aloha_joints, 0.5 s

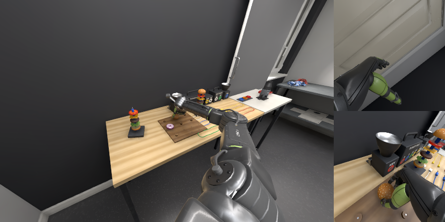R joints 41 78 -42 75 44 -63 96, 492 -677 44, 38 2 -92, 9 -100 1, 34, tips 15 11 125, 15 75 125, 6 43 74, -9 40 66, -22 39 60. L joints 60 30 -9 140 -4 -102 109, 454 288 475, 96 -25 12, -23 -96 -16, 96, tips 15 12 123, 21 -106 124, 4 -106 125, -13 -107 122, -28 -104 102. Torso joints 378. Base. Head -50 31. Camera 79 -71 520, 55 -66 -52, -77 -64 0
[1.046, 0.531, -0.163, 2.452, -0.078, -1.786, 1.898, 1.00, 0.015, 0.012, 0.123, 0.021, -0.106, 0.124, 0.004, -0.106, 0.125, -0.013, -0.107, 0.122, -0.028, -0.104, 0.102, 0.717, 1.357, -0.735, 1.318, 0.764, -1.096, 1.680, 0.35, 0.015, 0.011, 0.125, 0.015, 0.075, 0.125, 0.006, 0.043, 0.074, -0.009, 0.040, 0.066, -0.022, 0.039, 0.060, 0.378, 0.000, 0.000, 0.000, -0.877, 0.543]

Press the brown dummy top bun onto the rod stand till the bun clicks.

[1.045, 0.531, -0.163, 2.451, -0.078, -1.786, 1.898, 1.00, 0.015, 0.012, 0.123, 0.021, -0.106, 0.124, 0.004, -0.106, 0.125, -0.013, -0.107, 0.122, -0.028, -0.104, 0.102, 0.831, 1.356, -0.677, 1.470, 0.779, -1.293, 1.603, 0.16, 0.015, 0.025, 0.124, 0.015, 0.066, 0.125, 0.007, 0.043, 0.075, -0.010, 0.040, 0.066, -0.021, 0.039, 0.059, 0.378, 0.000, 0.000, 0.000, -0.875, 0.544]
